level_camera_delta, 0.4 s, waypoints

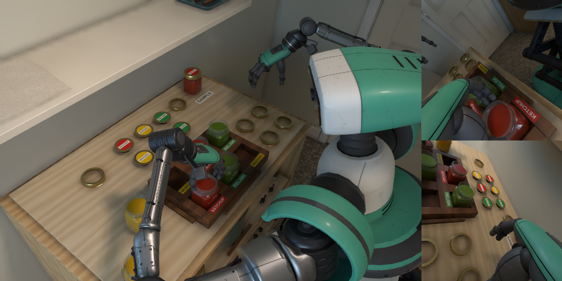R 225 625 960, 0 100 0, -99 0 -16, 89, tips 15 -6 125, 24 99 126, 6 99 126, -10 40 66, -22 39 59. L 15 685 563, -1 100 1, -79 0 -61, 64, tips 15 -7 125, 24 -85 125, 6 -86 126, -10 -43 56, -22 -42 51. Base. Camera 812, 3 69 72, 100 -4 0

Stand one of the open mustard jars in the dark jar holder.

R500500500t500500500i500500500m500500500l500500500 L449472481500466500530t500515500i499484500m500484500r500502508l501502506
